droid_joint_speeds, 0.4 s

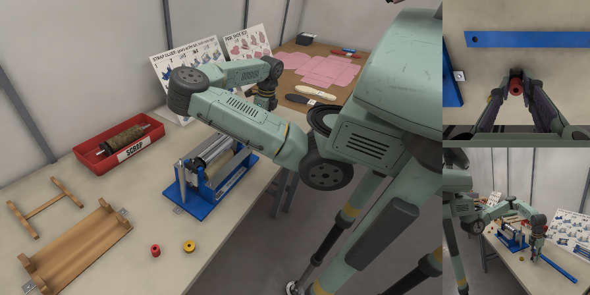R joints -20 105 88 124 76 83 -103, 514 -269 838, 0 0 -100, -1 -100 0, 23. Torso joints 605. Base. Camera 195 463 1385, 44 -62 -65, -81 -59 3

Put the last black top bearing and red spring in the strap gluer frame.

[-0.34, 0.18, -0.55, 0.01, -0.45, 0.32, 0.19, 0.89, 0.000, 0.000, 0.000, 0.000]
